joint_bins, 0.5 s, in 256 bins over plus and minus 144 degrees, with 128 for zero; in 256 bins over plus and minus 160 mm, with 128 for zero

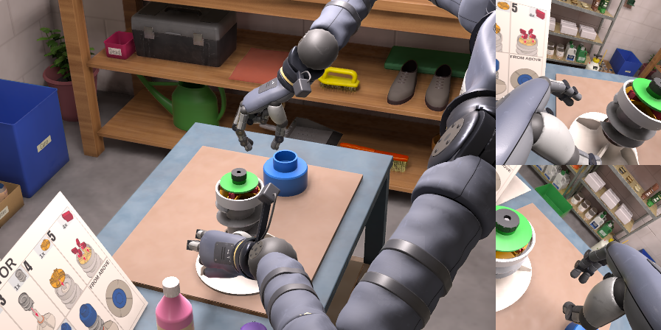R joints 99 44 -111 124 48 -63 81, 496 -119 210, 1 0 -100, 98 21 1, 34, tips 15 22 124, 24 71 125, 7 72 126, -10 40 66, -22 39 59. L joints 34 63 -68 123 9 -26 119, 469 117 150, 13 -79 -60, -99 -16 0, 82, tips 15 2 124, 24 -95 125, 6 -96 125, -10 -40 66, -21 -39 59. Torso joints 704. Base. Camera 17 1151 1040, 31 -78 -54, -94 -35 -4

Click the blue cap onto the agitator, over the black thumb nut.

124 140 124 127 121 134 127 92 128 128 128 128 128 128 128 128 128 128 128 128 128 128 128 148 145 117 133 163 134 101 219 128 128 128 128 128 128 128 128 128 128 128 128 128 128 128 125 128 128 128
